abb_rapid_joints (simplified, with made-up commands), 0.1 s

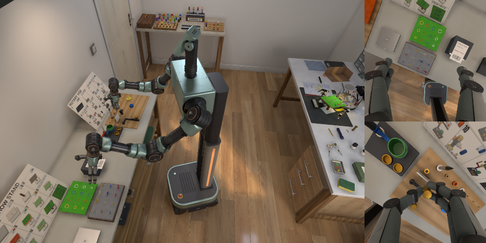R joints 20 24 88 23 -99 67, 543 -386 160, 15 -1 -99, 37 -93 6, 5, tips 0 -12 145, 12 11 146, -12 10 146. L joints 44 0 84 0 -111 90, 654 237 324, 29 0 -96, 0 -100 0, 126, tips 0 75 145, 12 -74 147, -12 -74 147. Torso joints 891. Base. Camera 324 923 1384, -16 -64 -75, -97 24 0
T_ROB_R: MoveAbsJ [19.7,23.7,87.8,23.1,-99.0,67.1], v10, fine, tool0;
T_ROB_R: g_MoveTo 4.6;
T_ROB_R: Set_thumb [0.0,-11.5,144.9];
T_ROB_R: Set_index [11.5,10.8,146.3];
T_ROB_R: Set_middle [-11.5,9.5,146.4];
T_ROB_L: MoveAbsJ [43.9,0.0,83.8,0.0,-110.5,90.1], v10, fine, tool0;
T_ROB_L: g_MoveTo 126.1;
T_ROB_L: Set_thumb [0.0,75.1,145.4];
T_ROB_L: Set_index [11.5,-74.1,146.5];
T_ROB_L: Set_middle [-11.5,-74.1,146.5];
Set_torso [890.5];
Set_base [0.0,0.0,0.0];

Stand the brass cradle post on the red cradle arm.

T_ROB_R: MoveAbsJ [19.8,16.4,93.3,17.6,-105.4,61.4], v400, fine, tool0;
T_ROB_R: g_MoveTo 0.0;
T_ROB_R: Set_thumb [0.0,0.2,140.0];
T_ROB_R: Set_index [11.5,1.0,142.5];
T_ROB_R: Set_middle [-11.5,-0.2,142.5];
T_ROB_L: MoveAbsJ [44.0,0.0,83.7,0.1,-110.4,90.1], v10, fine, tool0;
Set_base [0.1,0.1,0.0];
